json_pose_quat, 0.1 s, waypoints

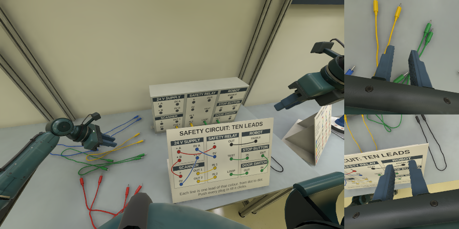R 337 -418 363, 42 0 -91, 1 -100 0, 24. L 531 173 109, 20 -57 -80, -95 -32 -1, 25. Base. Head -13 40. Camera 112 -19 586, 75 -17 -64, -22 -98 0
{"right": {"position": [0.337, -0.418, 0.363], "rotation": [0.001, 0.976, 0.005, 0.218], "gripper": 0.024}, "left": {"position": [0.531, 0.173, 0.109], "rotation": [0.181, 0.768, -0.556, 0.260], "gripper": 0.025}, "base": [0.000, 0.000, 0.000], "head": [-0.222, 0.699]}

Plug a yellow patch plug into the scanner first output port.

{"right": {"position": [0.337, -0.417, 0.363], "rotation": [0.001, 0.976, 0.008, 0.219]}, "left": {"position": [0.563, 0.123, 0.109], "rotation": [0.169, 0.757, -0.590, 0.226]}, "head": [-0.215, 0.699]}
